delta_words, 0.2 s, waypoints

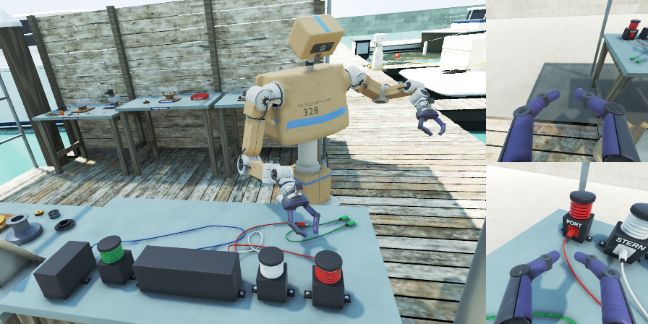R 161 607 771, 26 45 -85, -96 -1 -30, 22, tips 0 -20 146, 0 19 146. L 807 493 1243, -9 47 -88, -99 1 11, 23, tips 0 20 146, 0 -19 146. Base. Camera 1562, -3 41 91, 100 8 0

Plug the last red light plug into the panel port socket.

R left 40 down 10 away 90 tipaway 1 ccw 29 tipleft 1 open 1t500499500 L down 1 near 1 tipaway 0 close 1t500499501i500500500 B500500500
